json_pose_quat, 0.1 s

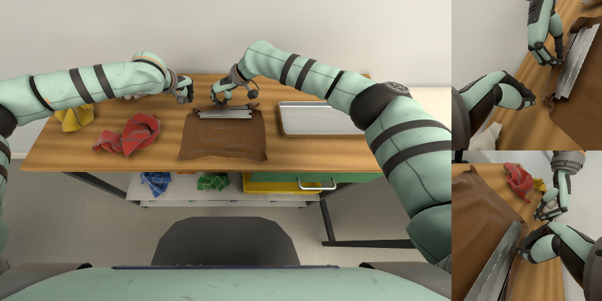R 557 15 887, 1 2 -100, 16 99 2, 0, tips 14 36 102, 18 46 105, 4 46 104. L 560 125 905, 2 -1 -100, -91 41 -2, 0, tips 12 -36 105, 18 -43 106, 3 -42 105. Base. Head 0 55. Camera 127 1 1354, 47 0 -88, 0 -100 0
{"right": {"position": [0.557, 0.015, 0.887], "rotation": [0.002, 0.079, 0.997, 0.012], "gripper": 0.000, "thumb": [0.014, 0.036, 0.102], "index": [0.018, 0.046, 0.105], "middle": [0.004, 0.046, 0.104]}, "left": {"position": [0.560, 0.125, 0.905], "rotation": [0.007, -0.542, 0.840, -0.010], "gripper": 0.000, "thumb": [0.012, -0.036, 0.105], "index": [0.018, -0.043, 0.106], "middle": [0.003, -0.042, 0.105]}, "base": [0.000, 0.000, 0.000], "head": [-0.002, 0.960]}

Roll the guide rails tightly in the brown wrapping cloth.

{"right": {"position": [0.559, 0.016, 0.891], "gripper": 0.001, "thumb": [0.014, 0.046, 0.099], "index": [0.017, 0.037, 0.101], "middle": [0.004, 0.043, 0.103]}, "left": {"thumb": [0.013, -0.039, 0.104], "index": [0.018, -0.040, 0.105], "middle": [0.003, -0.041, 0.105]}, "head": [-0.004, 0.960]}
